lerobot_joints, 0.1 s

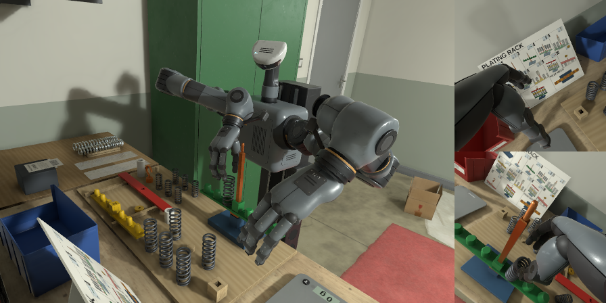R joints 108 32 -74 122 71 -79 107, 390 194 1098, -5 17 -98, 96 26 0, 48, tips 17 14 124, 26 79 125, 6 79 125, -13 41 59. L joints 36 88 -1 79 98 -85 6, 559 530 1174, 0 -26 -97, -100 1 0, 96, tips 17 13 122, 29 -106 123, 6 -107 125, -18 -107 121. Torso joints 618. Camera 898 806 1486, -59 -72 -38, -79 61 6
{"right_j1.pos": 108.1, "right_j2.pos": 31.9, "right_j3.pos": -74.4, "right_j4.pos": 122.4, "right_j5.pos": 70.7, "right_j6.pos": -78.9, "right_j7.pos": 107.0, "right_grip.pos": 50, "right_thumb_x.pos": 16.6, "right_thumb_y.pos": 14.4, "right_thumb_z.pos": 123.5, "right_index_x.pos": 26.4, "right_index_y.pos": 78.6, "right_index_z.pos": 125.1, "right_middle_x.pos": 5.6, "right_middle_y.pos": 79.4, "right_middle_z.pos": 125.1, "right_ring_x.pos": -13.3, "right_ring_y.pos": 41.2, "right_ring_z.pos": 59.4, "left_j1.pos": 35.5, "left_j2.pos": 88.1, "left_j3.pos": -1.0, "left_j4.pos": 78.8, "left_j5.pos": 97.7, "left_j6.pos": -84.9, "left_j7.pos": 6.3, "left_grip.pos": 100, "left_thumb_x.pos": 16.9, "left_thumb_y.pos": 12.7, "left_thumb_z.pos": 121.9, "left_index_x.pos": 29.1, "left_index_y.pos": -106.0, "left_index_z.pos": 123.5, "left_middle_x.pos": 5.6, "left_middle_y.pos": -106.9, "left_middle_z.pos": 124.6, "left_ring_x.pos": -18.0, "left_ring_y.pos": -107.0, "left_ring_z.pos": 121.0, "t1.pos": 618.0}

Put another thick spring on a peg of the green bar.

{"right_j1.pos": 108.3, "right_j2.pos": 29.3, "right_j3.pos": -75.1, "right_j4.pos": 112.4, "right_j5.pos": 72.1, "right_j6.pos": -77.7, "right_j7.pos": 98.6, "right_grip.pos": 62, "right_thumb_x.pos": 17.1, "right_thumb_y.pos": 8.5, "right_thumb_z.pos": 123.5, "right_index_x.pos": 27.1, "right_index_y.pos": 84.1, "right_index_z.pos": 124.7, "right_middle_x.pos": 5.6, "right_middle_y.pos": 84.5, "right_middle_z.pos": 124.9, "right_ring_x.pos": -13.3, "right_ring_y.pos": 40.2, "right_ring_z.pos": 64.8, "left_j1.pos": 36.2, "left_j2.pos": 87.9, "left_j3.pos": -1.4, "left_j4.pos": 78.4, "left_j5.pos": 97.5, "left_j6.pos": -85.0, "left_j7.pos": 6.2, "left_grip.pos": 100, "left_thumb_x.pos": 16.9, "left_thumb_y.pos": 12.7, "left_thumb_z.pos": 121.9, "left_index_x.pos": 29.1, "left_index_y.pos": -106.0, "left_index_z.pos": 123.5, "left_middle_x.pos": 5.6, "left_middle_y.pos": -106.9, "left_middle_z.pos": 124.6, "left_ring_x.pos": -18.0, "left_ring_y.pos": -107.0, "left_ring_z.pos": 121.0, "t1.pos": 617.8}
